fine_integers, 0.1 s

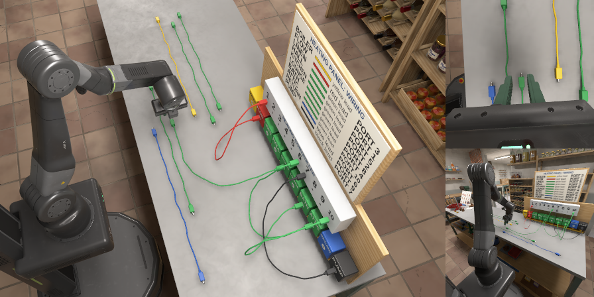R 485 222 73, -1 40 -91, 100 2 0, 26. Base. Camera 377 -622 1178, 18 49 -85, 94 -35 0
48520,22243,7348,-19693,-20122,-4190,2579,0,0,0

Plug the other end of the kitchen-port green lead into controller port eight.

48553,22197,7006,-19673,-20127,-4202,2579,-7,0,2
